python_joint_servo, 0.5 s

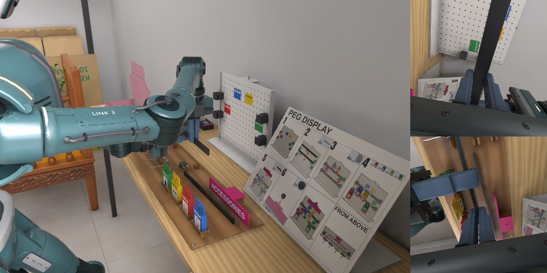R joints 80 -11 -72 54 -110 101 -33, 503 97 181, -1 -2 -100, 100 9 -1, 4. L joints 24 39 -62 122 -48 -71 -6, 498 154 174, 100 8 -1, 1 1 100, 19. Torso joints 368. Base. Camera 196 -765 574, 34 85 -39, 93 -37 0
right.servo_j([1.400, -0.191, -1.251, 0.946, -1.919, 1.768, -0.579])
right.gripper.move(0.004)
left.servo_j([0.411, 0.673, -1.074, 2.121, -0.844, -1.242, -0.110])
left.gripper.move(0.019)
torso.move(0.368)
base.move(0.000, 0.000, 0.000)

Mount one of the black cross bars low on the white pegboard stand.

right.servo_j([1.398, -0.191, -1.252, 0.946, -1.920, 1.766, -0.580])
right.gripper.move(0.022)
left.servo_j([0.411, 0.672, -1.074, 2.122, -0.845, -1.242, -0.110])
left.gripper.move(0.001)
